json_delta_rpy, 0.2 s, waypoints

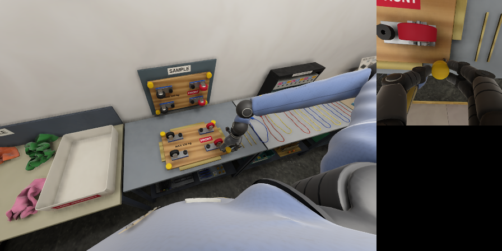R 454 -373 76, 1 -2 -100, 6 -100 2, 30, tips 0 -27 176, 15 26 178, -15 26 178. Camera 128 -25 853, 60 -13 -79, -22 -98 0

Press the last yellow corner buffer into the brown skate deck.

{"arm": {"position": {"x": 7.1, "y": -5.6, "z": -10.4}, "rotation": {"roll": -0.4, "pitch": 0.2, "yaw": -0.5}, "grip": 0.10, "thumb": {"thumb_x": 0.0, "thumb_y": 12.6, "thumb_z": -3.8}, "index": {"index_x": 0.0, "index_y": -10.3, "index_z": -2.9}, "middle": {"middle_x": 0.0, "middle_y": -10.4, "middle_z": -2.9}}}
